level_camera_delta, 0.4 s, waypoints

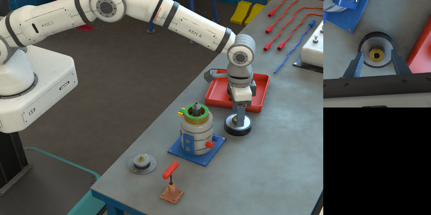R 169 926 1137, -1 100 -1, -6 1 100, 56. Camera 971, -4 61 79, 100 6 0

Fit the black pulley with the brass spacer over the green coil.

R500507500500499499500
